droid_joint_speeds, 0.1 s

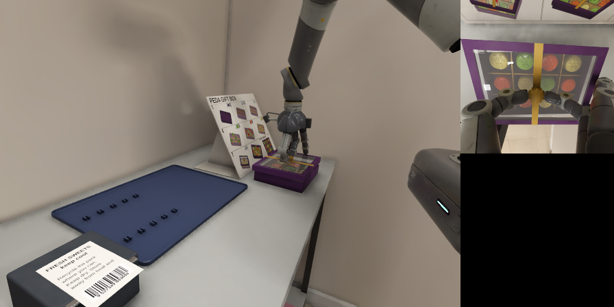R joints 22 44 -34 102 15 50 18, 418 -429 888, -5 -6 -100, -18 -98 7, 27, tips 0 -27 158, 30 115 166, 0 23 160, -30 111 168. Torso joints 774. Base. Camera 328 464 1156, 32 -90 -29, -94 -35 6

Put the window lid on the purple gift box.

[0.04, 0.04, 0.02, -0.01, 0.04, -0.04, -0.02, 0.92, 0.000, 0.000, 0.000, 0.000, 0.000, 0.000, 0.000, 0.000, 0.000, 0.000, 0.000, 0.000, 0.000, 0.000, 0.000, 0.00]
